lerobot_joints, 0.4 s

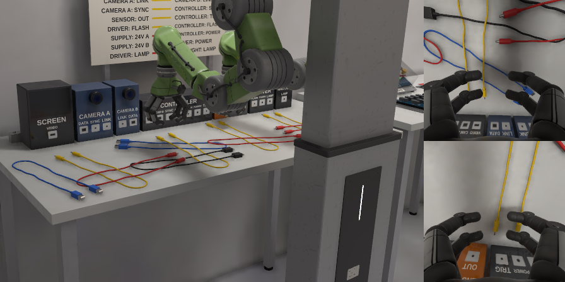R joints -8 -3 62 48 52 -137 -38, 532 -132 42, -1 0 -100, -15 99 0, 40, tips 18 -28 131, 18 28 130, -18 28 130, -18 -28 130. L joints 0 -35 83 67 114 155 25, 427 195 84, 0 0 -100, 0 100 0, 40, tips 18 28 130, 18 -27 130, -18 -27 130, -18 27 130. Torso joints 727. Base. Camera -963 1061 551, 76 -57 -30, -59 -80 2
{"right_j1.pos": -8.3, "right_j2.pos": -2.9, "right_j3.pos": 61.9, "right_j4.pos": 48.0, "right_j5.pos": 51.9, "right_j6.pos": -137.2, "right_j7.pos": -38.5, "right_grip.pos": 32, "right_thumb_x.pos": 18.4, "right_thumb_y.pos": -28.5, "right_thumb_z.pos": 130.7, "right_index_x.pos": 18.4, "right_index_y.pos": 27.8, "right_index_z.pos": 130.1, "right_middle_x.pos": -18.4, "right_middle_y.pos": 27.8, "right_middle_z.pos": 130.1, "right_ring_x.pos": -18.4, "right_ring_y.pos": -27.8, "right_ring_z.pos": 130.1, "left_j1.pos": -0.4, "left_j2.pos": -34.7, "left_j3.pos": 82.8, "left_j4.pos": 67.2, "left_j5.pos": 114.5, "left_j6.pos": 154.5, "left_j7.pos": 24.6, "left_grip.pos": 31, "left_thumb_x.pos": 18.4, "left_thumb_y.pos": 28.2, "left_thumb_z.pos": 130.3, "left_index_x.pos": 18.4, "left_index_y.pos": -27.4, "left_index_z.pos": 130.4, "left_middle_x.pos": -18.4, "left_middle_y.pos": -27.4, "left_middle_z.pos": 130.4, "left_ring_x.pos": -18.4, "left_ring_y.pos": 27.5, "left_ring_z.pos": 130.4, "t1.pos": 726.7, "forward.pos": 0.0, "left.pos": 0.0, "turn_left.pos": 0.0}

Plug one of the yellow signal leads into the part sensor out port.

{"right_j1.pos": -8.5, "right_j2.pos": -2.4, "right_j3.pos": 61.0, "right_j4.pos": 48.3, "right_j5.pos": 51.1, "right_j6.pos": -136.0, "right_j7.pos": -39.1, "right_grip.pos": 32, "right_thumb_x.pos": 18.4, "right_thumb_y.pos": -28.4, "right_thumb_z.pos": 130.7, "right_index_x.pos": 18.4, "right_index_y.pos": 28.1, "right_index_z.pos": 130.2, "right_middle_x.pos": -18.4, "right_middle_y.pos": 28.1, "right_middle_z.pos": 130.2, "right_ring_x.pos": -18.4, "right_ring_y.pos": -28.1, "right_ring_z.pos": 130.2, "left_j1.pos": -0.3, "left_j2.pos": -34.6, "left_j3.pos": 82.8, "left_j4.pos": 67.1, "left_j5.pos": 114.5, "left_j6.pos": 154.5, "left_j7.pos": 24.5, "left_grip.pos": 32, "left_thumb_x.pos": 18.4, "left_thumb_y.pos": 28.4, "left_thumb_z.pos": 130.0, "left_index_x.pos": 18.4, "left_index_y.pos": -27.7, "left_index_z.pos": 130.4, "left_middle_x.pos": -18.4, "left_middle_y.pos": -27.7, "left_middle_z.pos": 130.4, "left_ring_x.pos": -18.4, "left_ring_y.pos": 27.7, "left_ring_z.pos": 130.4, "t1.pos": 726.7, "forward.pos": 0.1, "left.pos": 0.0, "turn_left.pos": 0.0}
